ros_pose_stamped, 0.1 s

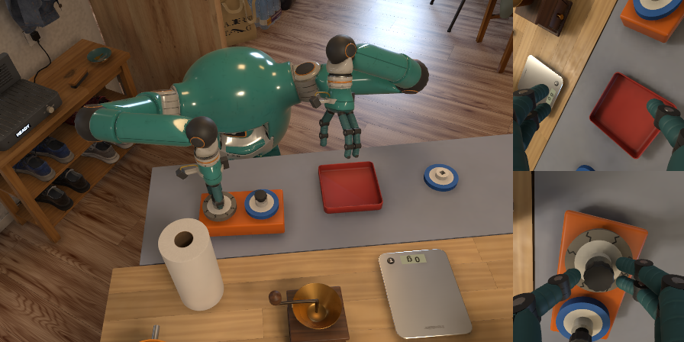R 471 -121 1007, 0 0 -100, -100 -8 0, 38, tips 0 -28 145, 12 27 146, -12 27 146. L 473 201 1105, 51 -17 -85, -85 -30 -45, 108, tips 0 63 145, 12 -62 147, -12 -62 147. Base. Camera 1276 -93 1980, -66 7 -75, 20 98 -9
right_pose: {position: {x: 0.4711, y: -0.1210, z: 1.0066}, orientation: {x: 0.736, y: -0.677, z: -0.001, w: 0.001}}
right_gripper: {position: 0.0382}
right_thumb: {thumb_x: 0.0000, thumb_y: -0.0283, thumb_z: 0.1453}
right_index: {index_x: 0.0115, index_y: 0.0268, index_z: 0.1462}
right_middle: {middle_x: -0.0115, middle_y: 0.0271, middle_z: 0.1464}
left_pose: {position: {x: 0.4733, y: 0.2013, z: 1.1052}, orientation: {x: -0.761, y: 0.587, z: -0.262, w: 0.091}}
left_gripper: {position: 0.1076}
left_thumb: {thumb_x: 0.0000, thumb_y: 0.0629, thumb_z: 0.1453}
left_index: {index_x: 0.0115, index_y: -0.0618, index_z: 0.1470}
left_middle: {middle_x: -0.0115, middle_y: -0.0618, middle_z: 0.1470}
base: {forward: 0.0000, left: 0.0000, turn_left: 0.000}

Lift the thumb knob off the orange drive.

right_pose: {position: {x: 0.4709, y: -0.1212, z: 1.0066}, orientation: {x: 0.547, y: -0.837, z: -0.002, w: 0.005}}
right_gripper: {position: 0.0330}
right_thumb: {thumb_x: 0.0000, thumb_y: -0.0243, thumb_z: 0.1453}
right_index: {index_x: 0.0115, index_y: 0.0238, index_z: 0.1462}
right_middle: {middle_x: -0.0115, middle_y: 0.0231, middle_z: 0.1464}
left_pose: {position: {x: 0.4729, y: 0.2012, z: 1.1052}, orientation: {x: -0.761, y: 0.587, z: -0.262, w: 0.091}}
left_gripper: {position: 0.1078}
left_thumb: {thumb_x: 0.0000, thumb_y: 0.0635, thumb_z: 0.1460}
left_index: {index_x: 0.0115, index_y: -0.0622, index_z: 0.1469}
left_middle: {middle_x: -0.0115, middle_y: -0.0622, middle_z: 0.1469}
base: {forward: -0.0001, left: 0.0002, turn_left: 0.000}
